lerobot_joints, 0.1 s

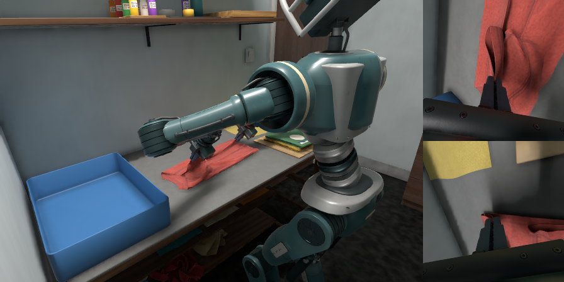R joints 63 35 -92 94 -150 59 -18, 562 -135 34, 60 4 -80, -79 -9 -61, 3. L joints 62 59 -92 126 -154 71 -4, 448 227 84, 59 5 -80, -80 -8 -59, 2. Torso joints 409. Base. Camera -358 740 570, 73 -55 -40, -62 -79 -4
{"right_j1.pos": 63.4, "right_j2.pos": 35.0, "right_j3.pos": -91.8, "right_j4.pos": 93.9, "right_j5.pos": -150.4, "right_j6.pos": 59.0, "right_j7.pos": -18.4, "right_grip.pos": 3, "left_j1.pos": 62.4, "left_j2.pos": 58.8, "left_j3.pos": -91.6, "left_j4.pos": 125.6, "left_j5.pos": -153.9, "left_j6.pos": 71.4, "left_j7.pos": -4.4, "left_grip.pos": 2, "t1.pos": 409.2, "forward.pos": 0.0, "left.pos": 0.0, "turn_left.pos": 0.0}

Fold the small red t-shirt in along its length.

{"right_j1.pos": 62.7, "right_j2.pos": 35.4, "right_j3.pos": -92.0, "right_j4.pos": 94.8, "right_j5.pos": -152.2, "right_j6.pos": 59.1, "right_j7.pos": -17.3, "right_grip.pos": 4, "left_j1.pos": 61.5, "left_j2.pos": 58.7, "left_j3.pos": -92.2, "left_j4.pos": 126.2, "left_j5.pos": -155.1, "left_j6.pos": 72.0, "left_j7.pos": -3.6, "left_grip.pos": 3, "t1.pos": 409.2, "forward.pos": -0.2, "left.pos": -0.1, "turn_left.pos": 0.0}
